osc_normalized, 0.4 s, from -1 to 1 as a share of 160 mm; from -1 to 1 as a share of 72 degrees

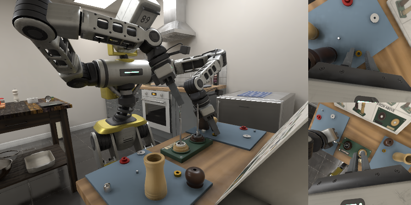R 419 5 188, 29 31 -91, 72 -69 0, 11. L 409 211 33, 26 33 -91, 78 -63 0, 32. Base. Camera 792 -356 284, -81 56 -19, 58 81 -5

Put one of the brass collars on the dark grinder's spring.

[0.004, 0.000, -0.257, 0.000, 0.000, 0.000, 0.86, -0.003, -0.002, -0.044, 0.000, 0.000, 0.000, 0.74, 0.000, 0.000, 0.000]
